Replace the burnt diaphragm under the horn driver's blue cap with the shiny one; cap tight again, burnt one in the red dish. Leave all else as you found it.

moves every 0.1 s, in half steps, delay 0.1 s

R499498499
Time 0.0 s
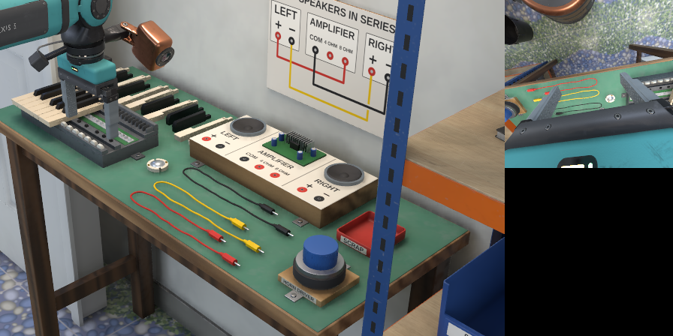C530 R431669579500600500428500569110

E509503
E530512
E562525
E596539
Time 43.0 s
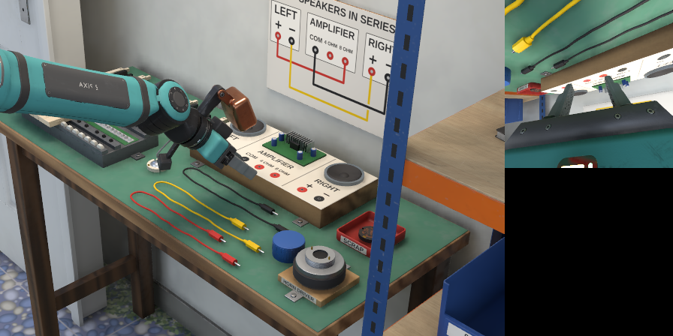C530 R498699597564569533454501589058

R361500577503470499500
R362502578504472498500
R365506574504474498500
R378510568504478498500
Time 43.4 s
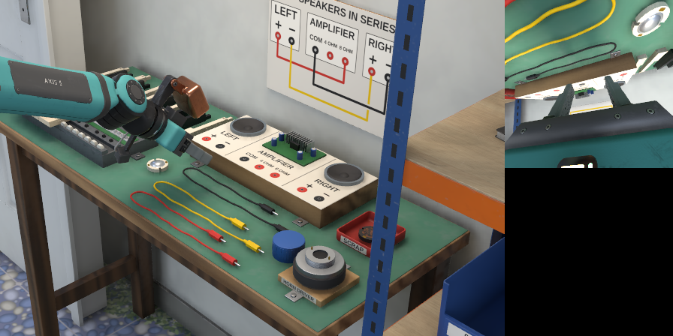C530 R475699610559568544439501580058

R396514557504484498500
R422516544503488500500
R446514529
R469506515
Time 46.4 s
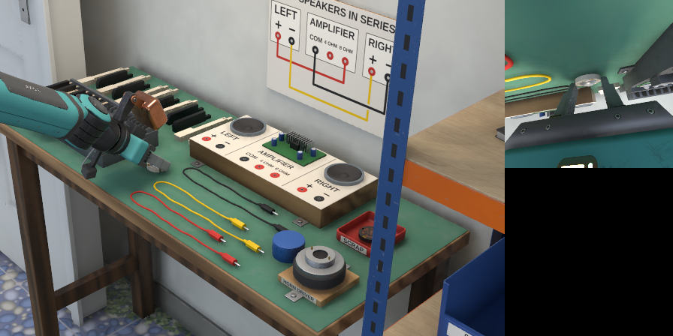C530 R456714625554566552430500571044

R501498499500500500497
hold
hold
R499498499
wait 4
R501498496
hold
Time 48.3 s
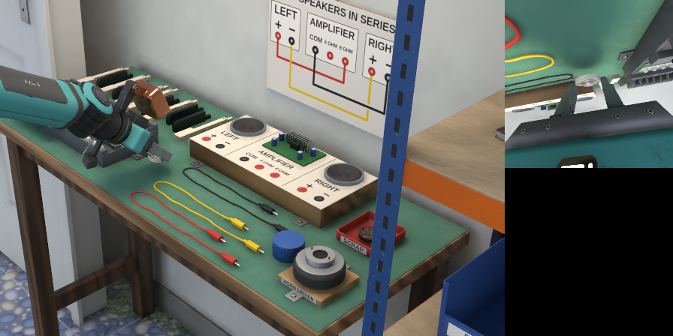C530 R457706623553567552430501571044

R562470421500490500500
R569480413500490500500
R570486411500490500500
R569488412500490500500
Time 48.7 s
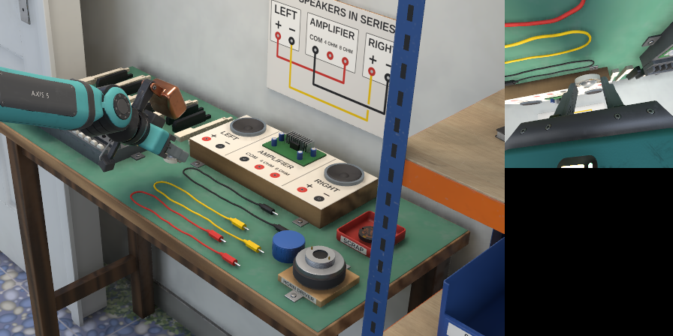C530 R467701611550567555426500567044

R567488413500488500500
R569488414498488501500
R570490413498488501500
R571488412499488498500
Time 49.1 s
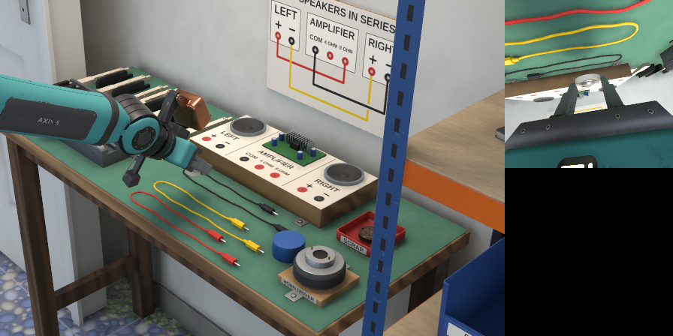C530 R481700594545568559421500561044

R571488409499488498500
R572488409499488498500
R572488409500488500500
R573488408500488500500
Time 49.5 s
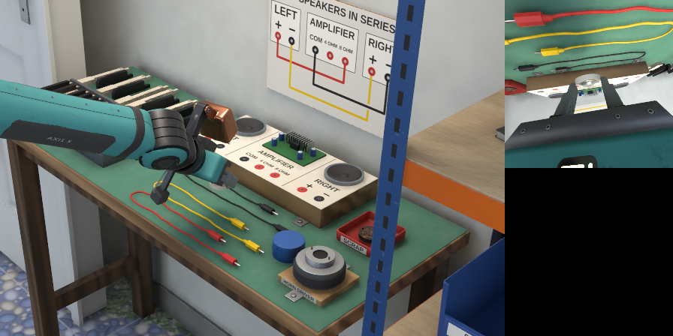C530 R491698581541568561417500556044

R571488408502488499500
R571490407501490497500
R571490410499490498500
R572490409500488500500
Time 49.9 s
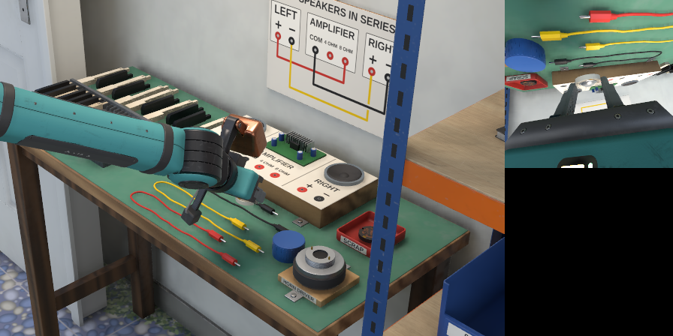C530 R504697565537567564413500550044

R572488408500488500500
R571488409502488499500
R569488412501490497500
R567490415501490497500
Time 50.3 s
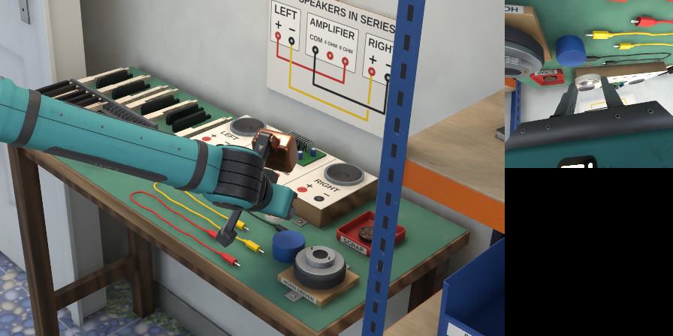C530 R516695550532567567410500544044

R560494422500492500500
R552498432500492500500
R544502441
R539506448500496500500
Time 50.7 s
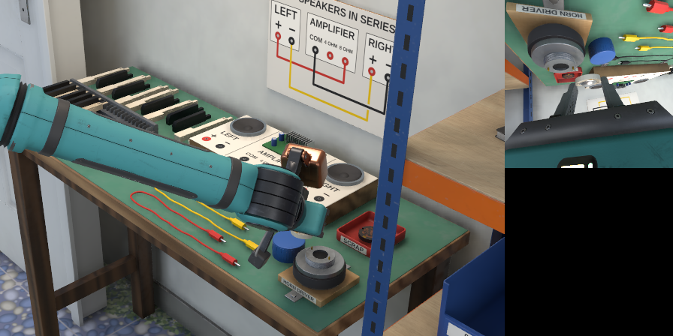C530 R528695536529566569408500539044

R531506459
R524504469500498500500
R512502482
hold
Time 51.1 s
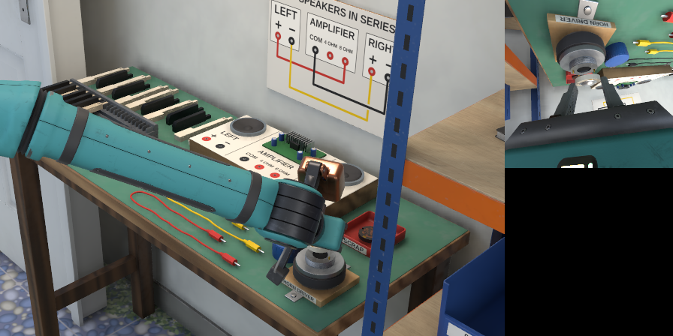C530 R532696530528566570407500537044

hold
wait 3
R496496501
hold
hold
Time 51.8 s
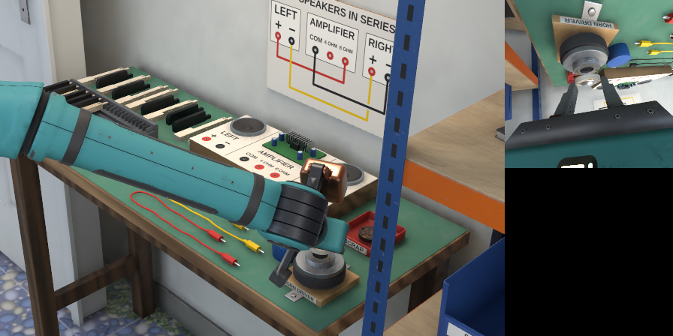C530 R533696530528566570407500537044

hold
R496500501
R497504503
R497508503
R496510501
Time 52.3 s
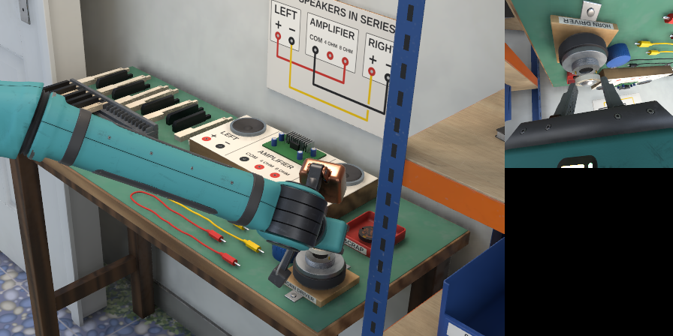C530 R533697530528566570407500537044

R497510499
R497510499
R497508499
R496508501
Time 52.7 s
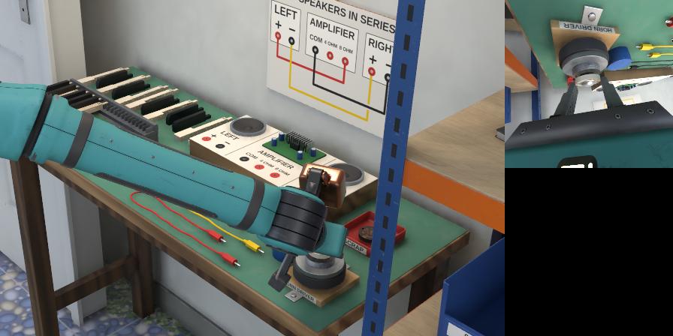C530 R533699530528566570407500537044

R496506501
R498504501
R497502499
hold
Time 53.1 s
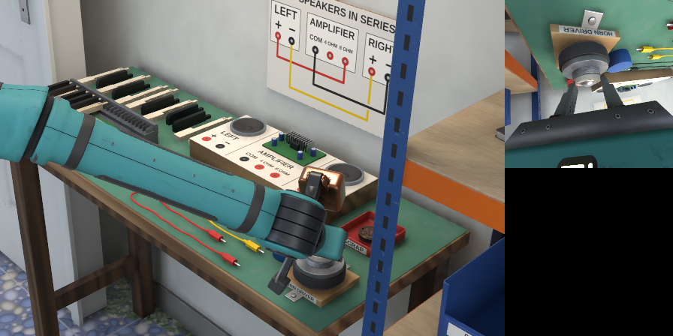C530 R533700530528566570407500537044

hold
R498500501500500500514
hold
R498498501
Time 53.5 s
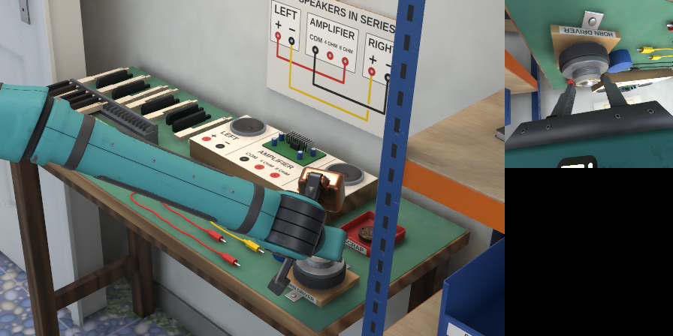C530 R533700530528566570407500537058

hold
R497486499
R497470499
R492462507487490494518
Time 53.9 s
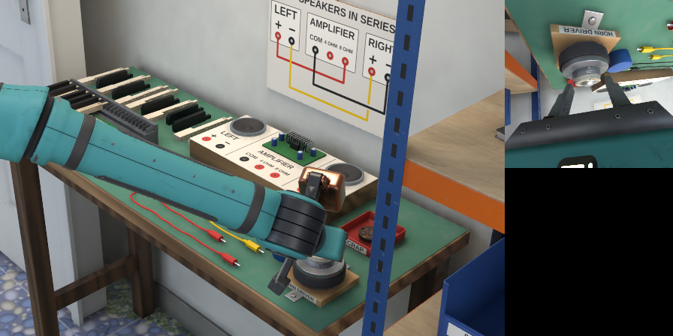C530 R533700530528566570407500537058

R485464521467476487500
R474478538446458482500
R468490549430442480500
R464502553423430481500
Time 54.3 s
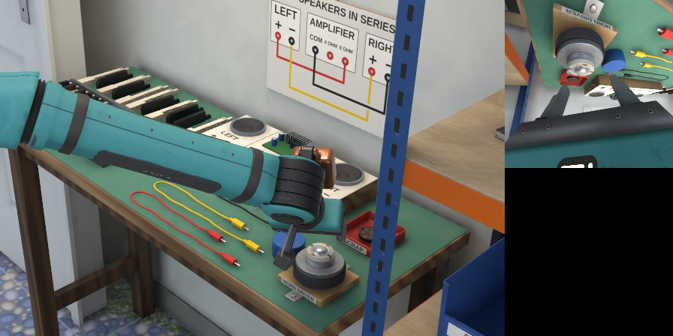C530 R529695535521580556402515516076

R462506553421422486500
R462506551424418495500
R463502548429418502500
R468502543438426507500
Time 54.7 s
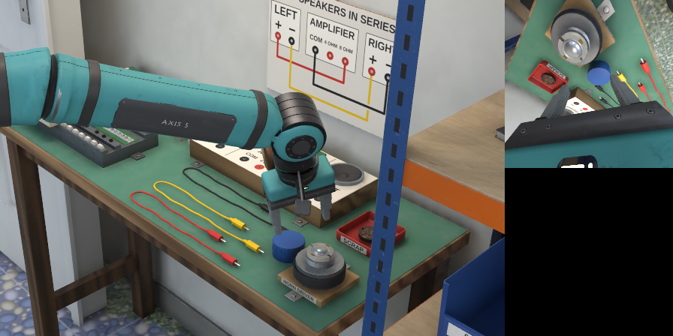C530 R524696543509596526407518469076

R474500532453442509500
R481498521470462508500
hold
hold
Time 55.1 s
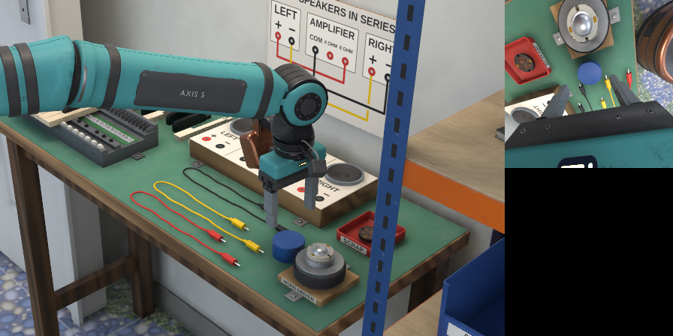C530 R520697549500600501422501437076

hold
R497498500500500500500
hold
R497500500
R497516500
R498536499
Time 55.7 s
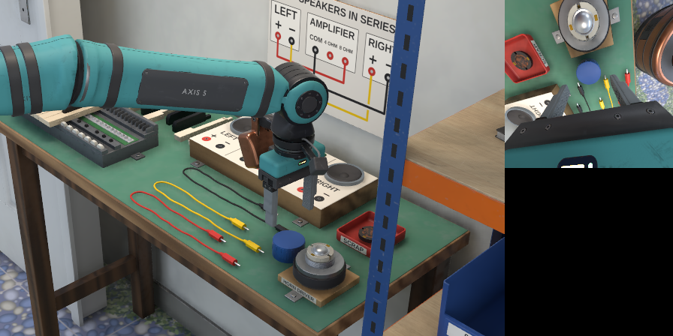C530 R520697549500600500423500437076

R498558499
R498568499
R497568500
R497560500
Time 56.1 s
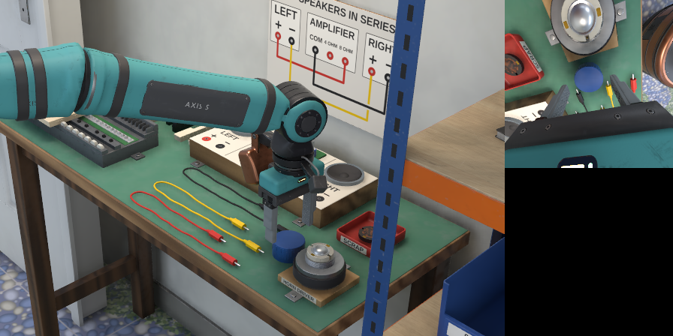C530 R520707549500600500423500437076

R497546500
R497534500
hold
R497506500
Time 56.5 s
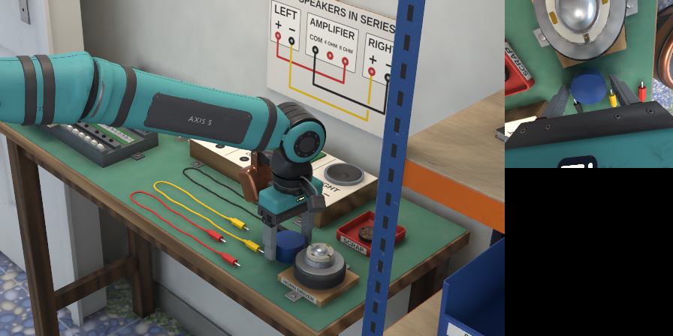C530 R520715549500600500423500437076

hold
R498498499500500500460
R498496499500500500460
R498496499500500500460
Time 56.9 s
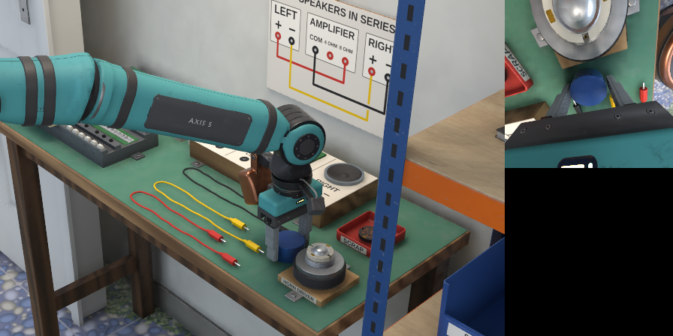C530 R520716549500600500423500437057

R497496500500500500490
R497498500500500500490
R497498500500500500490
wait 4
R497476500500492500500
R497452500500484500500
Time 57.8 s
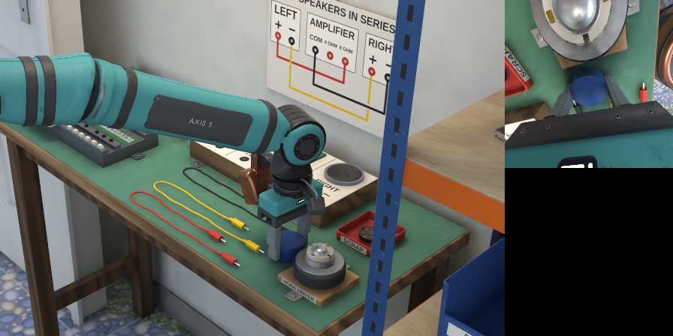C530 R520716549500600500423500436056

R498418499501472498500
R501396496500462500500
R511394480500444500500
R524408458500430500500
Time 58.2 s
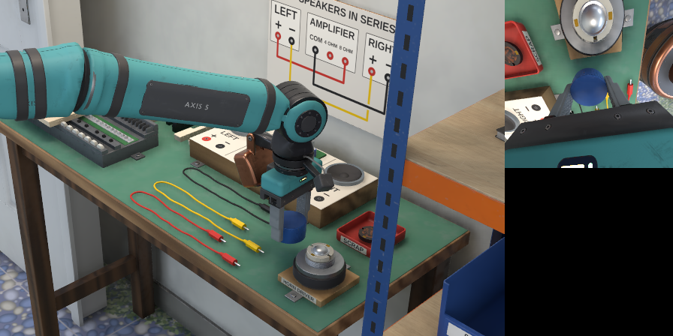C530 R520702549500600501435500424056

R537440433500420500500
R547468420499416498500
R547494416499420498500
R543506425499428498500
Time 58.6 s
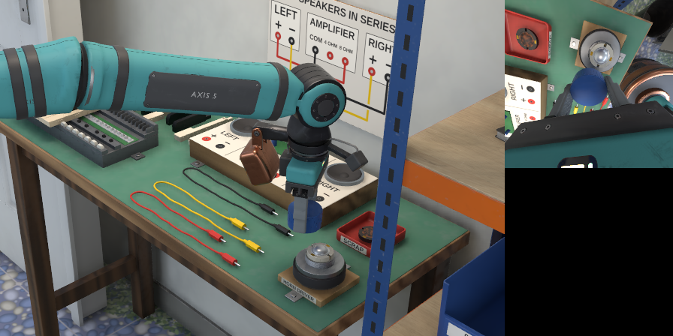C530 R527693538500600501476501403056

R529516448498450500500
R516520471498472500500
R504516488
hold
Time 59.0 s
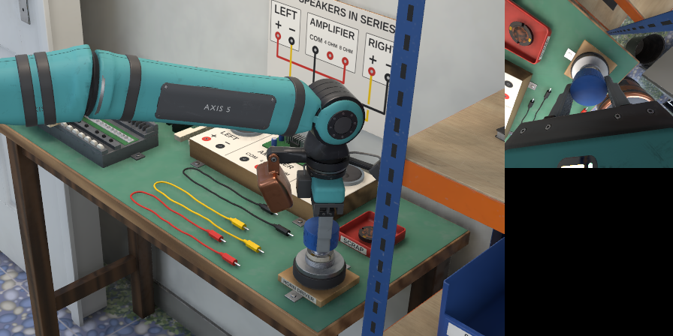C530 R532696529499600500504500400056

hold
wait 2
R498502500
R498510500
R498516500
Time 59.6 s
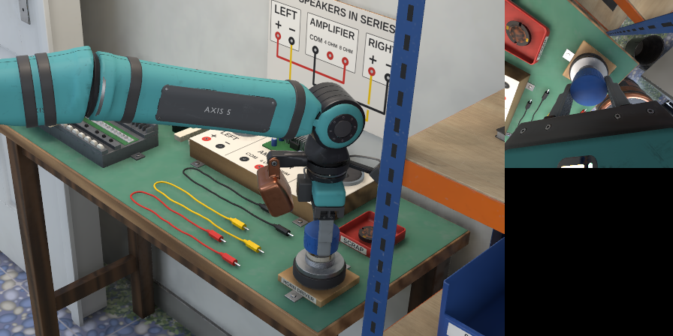C530 R532697529499600500504500400056

R498518500
R498516500
R498516500
R496514500
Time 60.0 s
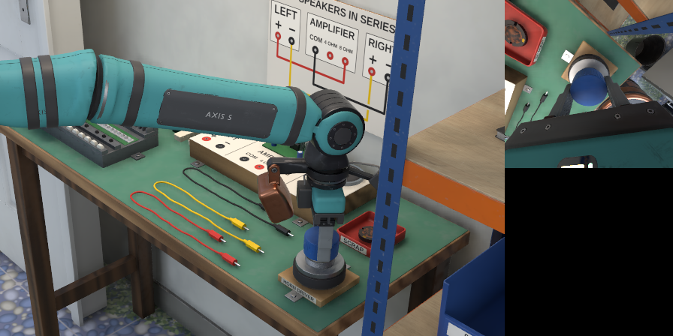C530 R532700529499600500504500400056

R496512500
hold
R498502500
hold
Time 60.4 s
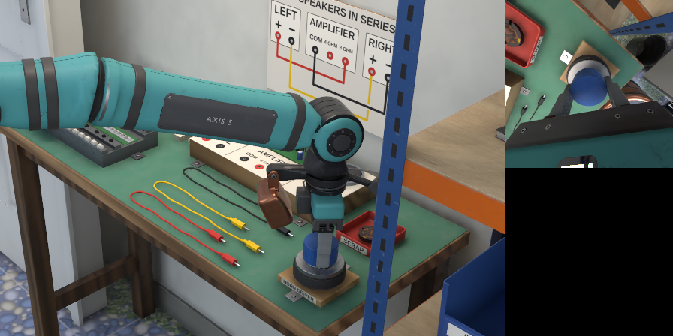C530 R532703529499600500504500400056

hold
R498498500500522500500
R498498500500548500500
R498498500500586500500
R498498500500612500500
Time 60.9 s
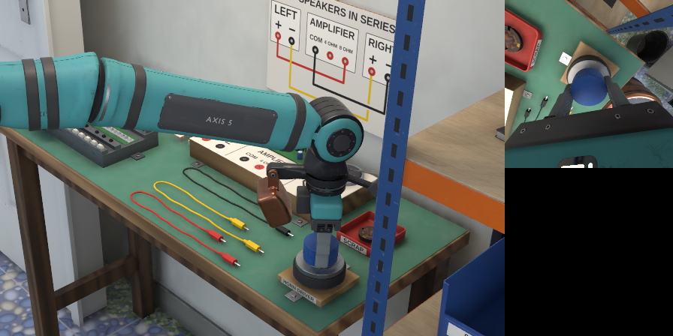C530 R532703529499600500494500400056

R498498500500630500500
R498498501500636500500
R497498499500638500500
R497498500500640500500
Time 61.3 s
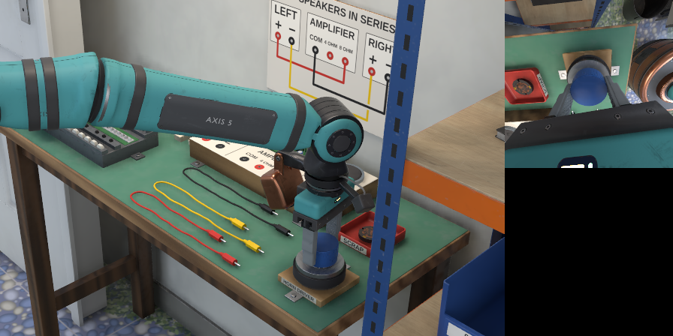C530 R532703529500600500431500428056

R498498499500640500500
R498498499500640500500
R498498500500638500500
R498498500500638500500
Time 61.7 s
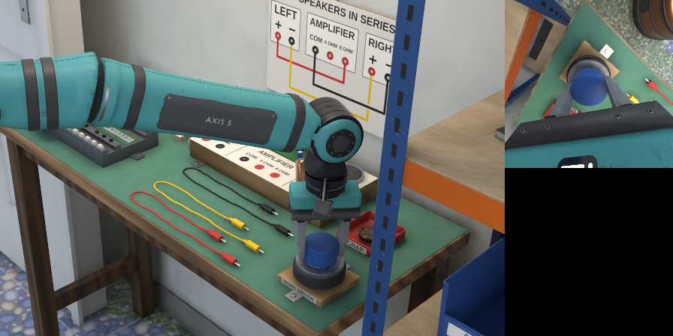C530 R532703529500600501400500502056

R498498498500638500500
R497498499500640500500
R497498500498640501500
R497498500499640501500
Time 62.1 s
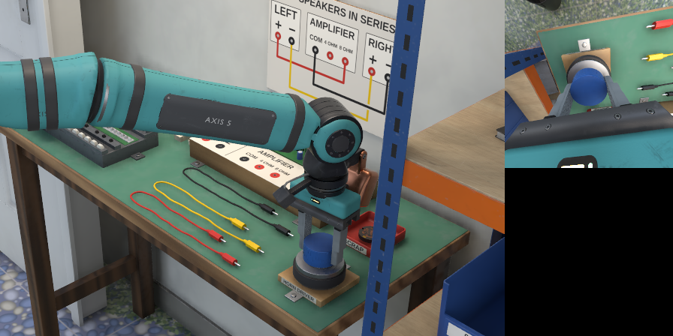C530 R532703529500600500433500574056

R496498500500638500500
R496498499500638500500
R496498500500640500500
R496498500500640502500
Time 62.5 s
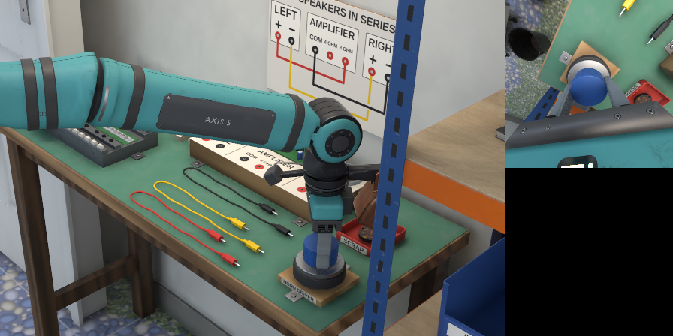C530 R532703529501600500508500600056

R496498499501640502500
R497498499500638500500
R497498500500638500500
R497498500500638500500
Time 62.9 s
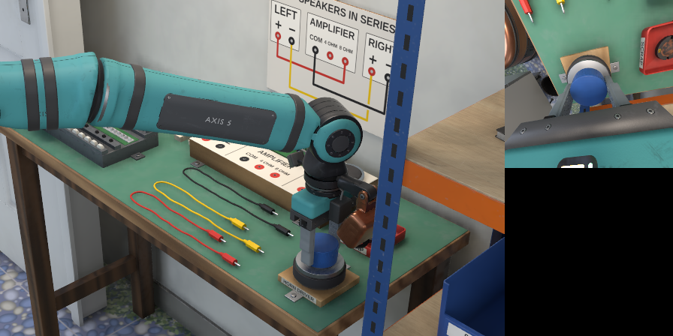C530 R532703529500600500579500562056

R497498501500640500500
R498498501500640500500
R498498500500640500500
R498498500500636500500
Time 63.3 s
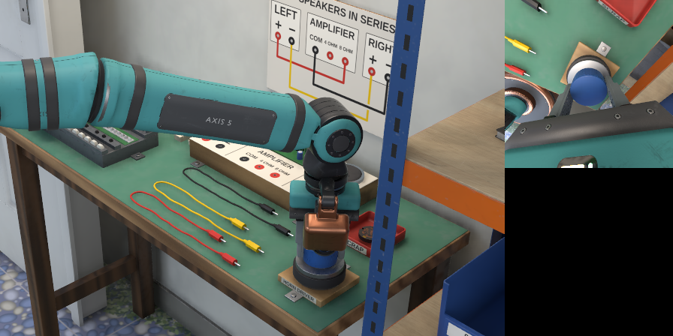C530 R532703529500600499599500485056

R498498501500618500500
R497498499500594500500
R497498500500558500500
R497498500500530500500
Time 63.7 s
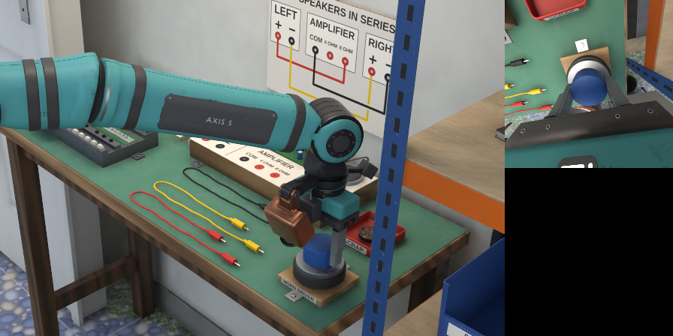C530 R532703529500600500560500420056

hold
hold
hold
R497498501500492500513
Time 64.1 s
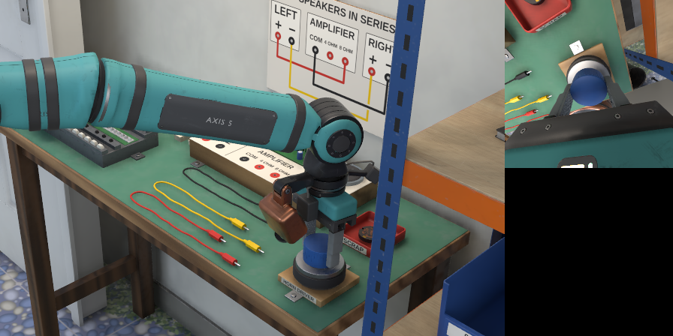C530 R532703529500600500554500416056

R497498501500482500500
R497498501500456500500
R498498499500428500500
R498496499500396500500
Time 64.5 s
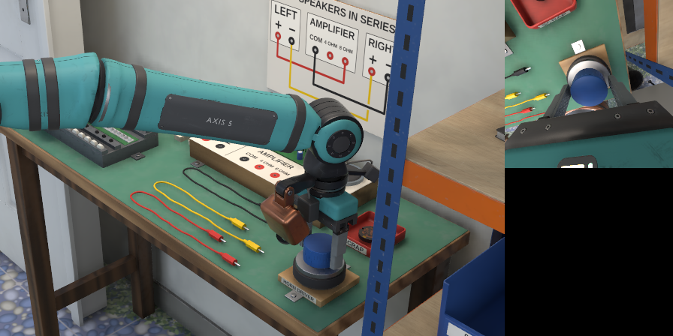C530 R532703529499600500562500421069

R499496499501376499500
R497496500502366499500
R497496499500362500500
R498498500500360500500
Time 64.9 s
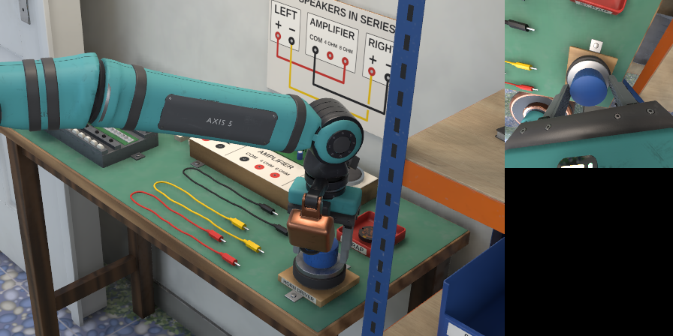C530 R532703529500600500599500486069

R498498500500358500500
R498498502500358498500
R496496500501360498500
R497496501501360498500
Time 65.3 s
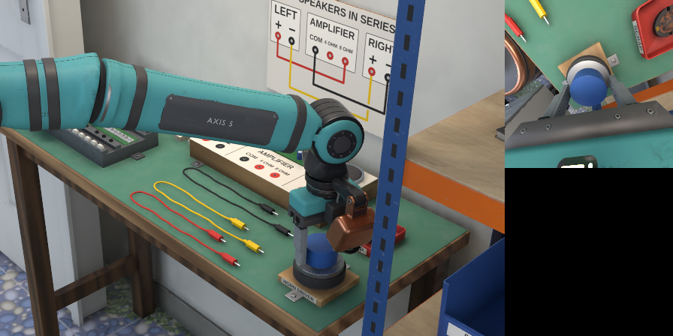C530 R532703529500600500583501556069

R497496500500360500500
R497498499500360500500
R497498499500360500500
R498496500500360500500
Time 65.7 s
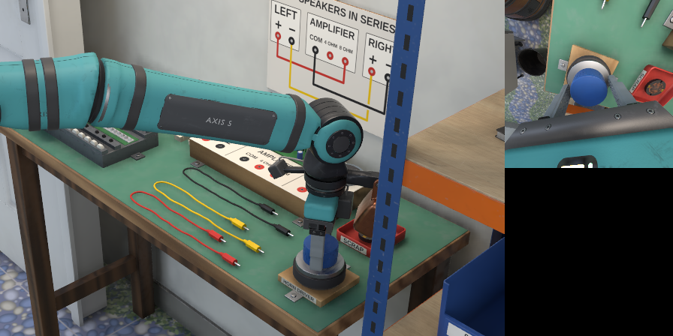C530 R532703529500600500505500600069

R498496500500360500500
R498496499500360500500
R498498499501360498500
R497498500501358498500
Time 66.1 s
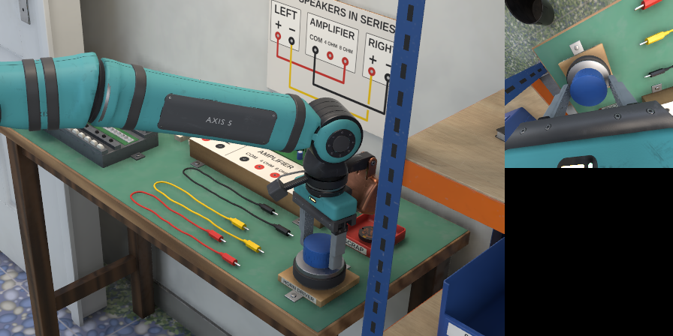C530 R532703529500600499430500571069

R497496500500358500500
R497496499501360502500
R498496501501360502500
R498498500500360500500
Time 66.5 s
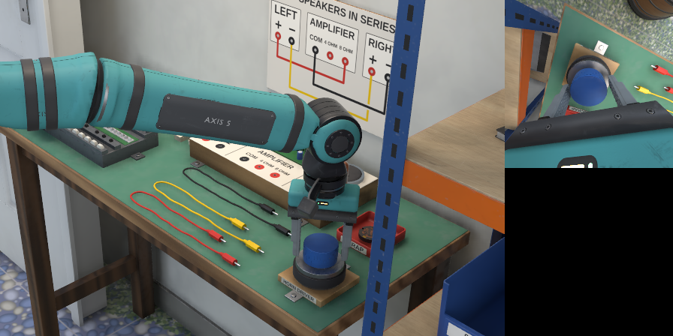C530 R532703529500600500400500506069

R498498500500360500500
R498498499500360500500
R497496501500362500500
R497496500500370500500
